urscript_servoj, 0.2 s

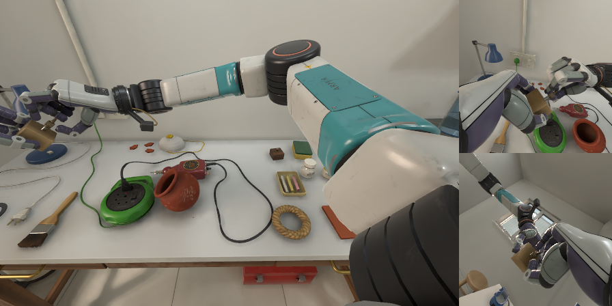R joints 112 46 -114 87 34 42 52, 625 -40 1039, 32 79 -52, -2 56 83, 10, tips 17 27 104, 17 68 105, 6 36 87, -8 31 78, -18 32 70. L joints 115 37 -104 88 -55 33 -146, 627 -19 1025, -23 -68 -70, -94 34 -2, 39, tips 16 -18 122, 21 -73 123, 4 -72 123, -12 -65 119, -28 -67 108. Torso joints 278. Camera 140 -63 1201, 57 -59 -58, -72 -70 0
servoj([1.9591, 0.7973, -1.9936, 1.5233, 0.5902, 0.7253, 0.9152]) # right
rq_move(228) # right
set_thumb([0.017, 0.027, 0.104]) # right
set_index([0.017, 0.068, 0.105]) # right
set_middle([0.006, 0.036, 0.087]) # right
set_ring([-0.008, 0.031, 0.078]) # right
set_little([-0.018, 0.032, 0.070]) # right
servoj([2.0147, 0.6402, -1.8074, 1.5347, -0.9673, 0.5746, -2.5544]) # left
rq_move(148) # left
set_thumb([0.016, -0.018, 0.122]) # left
set_index([0.021, -0.073, 0.123]) # left
set_middle([0.004, -0.072, 0.123]) # left
set_ring([-0.012, -0.065, 0.119]) # left
set_little([-0.028, -0.067, 0.108]) # left
set_torso([0.278])

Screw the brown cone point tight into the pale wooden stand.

servoj([1.9723, 0.6890, -1.9995, 1.3128, 0.3602, 1.0291, 0.7969]) # right
rq_move(229) # right
set_thumb([0.017, 0.027, 0.105]) # right
set_index([0.018, 0.068, 0.106]) # right
set_middle([0.006, 0.036, 0.086]) # right
set_ring([-0.008, 0.031, 0.077]) # right
servoj([2.0133, 0.6419, -1.8074, 1.5353, -0.9671, 0.5748, -2.5555]) # left
rq_move(189) # left
set_thumb([0.019, -0.056, 0.108]) # left
set_index([0.021, -0.049, 0.117]) # left
set_middle([0.005, -0.057, 0.118]) # left
set_little([-0.028, -0.066, 0.108]) # left
